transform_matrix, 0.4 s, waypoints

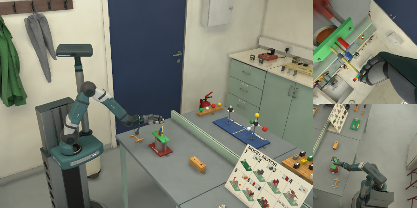R 321 560 241, 86 52 -4, -52 85 -5, 3, tips 15 37 125, 21 55 124, 4 55 122. Base. Camera 1625 -631 1281, -67 58 -46, 65 76 1
matrix: -0.006 -0.518 0.855 0.321 -0.059 0.854 0.517 0.560 -0.998 -0.047 -0.035 0.241; gripper: 0.003; thumb: 0.015 0.037 0.125; index: 0.021 0.055 0.124; middle: 0.004 0.055 0.122
base: 0.000 0.000 0.000

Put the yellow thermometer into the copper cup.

matrix: 0.000 -0.518 0.856 0.320 -0.056 0.854 0.517 0.560 -0.998 -0.048 -0.029 0.213; gripper: 0.000; thumb: 0.015 0.045 0.123; index: 0.021 0.053 0.122; middle: 0.004 0.052 0.121
